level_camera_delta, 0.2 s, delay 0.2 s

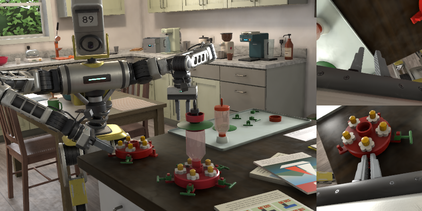R -195 454 1337, 81 56 14, 17 0 -99, 7. L 78 387 1481, -1 100 -1, -98 -1 19, 25. Base. Camera 486, -1 22 98, 100 5 0

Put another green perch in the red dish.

R500500500500500500493 L578501560500502499500
